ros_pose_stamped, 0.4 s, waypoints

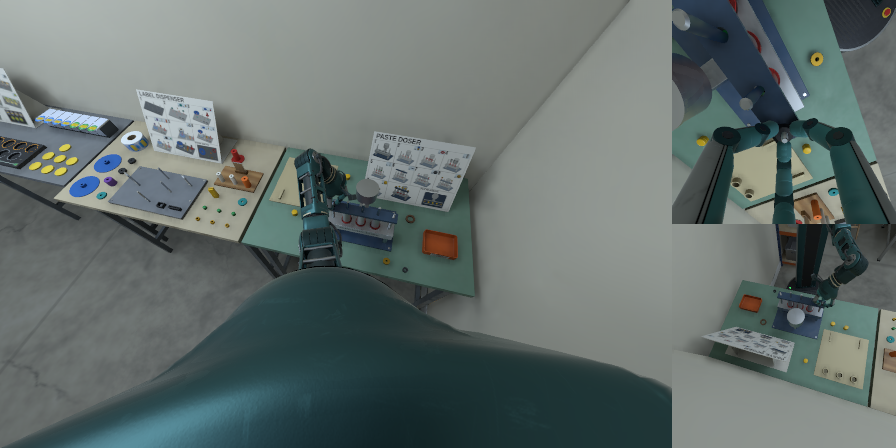R 587 -58 188, 0 0 -100, -16 99 0, 16, tips 0 -16 152, 15 8 152, -14 8 152. Base. Camera 95 -8 902, 49 -6 -87, -12 -99 0
pose: {position: {x: 0.5871, y: -0.0582, z: 0.1880}, orientation: {x: 0.080, y: -0.997, z: 0.000, w: 0.001}}
gripper: {position: 0.0164}
thumb: {thumb_x: 0.0000, thumb_y: -0.0165, thumb_z: 0.1518}
index: {index_x: 0.0145, index_y: 0.0084, index_z: 0.1516}
middle: {middle_x: -0.0140, middle_y: 0.0081, middle_z: 0.1518}
base: {forward: 0.0000, left: 0.0000, turn_left: 0.000}

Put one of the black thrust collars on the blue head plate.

pose: {position: {x: 0.5871, y: -0.0572, z: 0.1894}, orientation: {x: 0.059, y: -0.998, z: 0.000, w: 0.001}}
gripper: {position: 0.0209}
thumb: {thumb_x: 0.0000, thumb_y: -0.0194, thumb_z: 0.1513}
index: {index_x: 0.0159, index_y: 0.0096, index_z: 0.1520}
middle: {middle_x: -0.0154, middle_y: 0.0093, middle_z: 0.1521}
base: {forward: 0.0000, left: 0.0000, turn_left: 0.002}
